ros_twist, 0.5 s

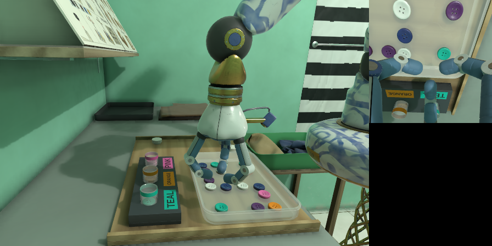R 500 197 865, 1 1 -100, 34 94 1, 26, tips 0 -20 132, 19 11 131, -18 10 131. Base. Camera 570 592 1092, 0 -96 -28, -100 0 2

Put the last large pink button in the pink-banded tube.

twist: {linear: {x: -0.179, y: -0.039, z: -0.027}, angular: {x: -0.01, y: -0.01, z: -0.22}}
gripper: {position: 0.022}
thumb: {thumb_x: 0.000, thumb_y: 0.002, thumb_z: 0.000}
index: {index_x: -0.003, index_y: -0.001, index_z: -0.001}
middle: {middle_x: 0.001, middle_y: 0.000, middle_z: -0.001}
cmd_vel: {linear: {x: 0.000, y: 0.000}, angular: {z: 0.000}}
